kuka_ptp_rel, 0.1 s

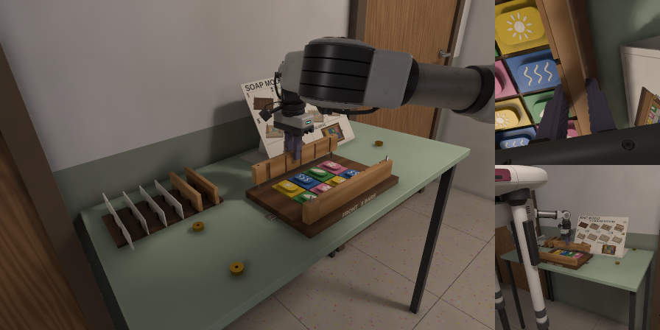R joints -62 102 97 105 80 80 -131, 725 82 90, 0 0 -100, 100 -2 0, 19. Torso joints 639. Base. Camera 169 652 445, 73 -53 -44, -61 -79 -7

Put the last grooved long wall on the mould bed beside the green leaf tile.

PTP_REL {A1 0.12, A2 -0.19, A3 0.27, A4 -0.04, A5 0.24, A6 -0.20, A7 -0.07}
GRIP(8.4)
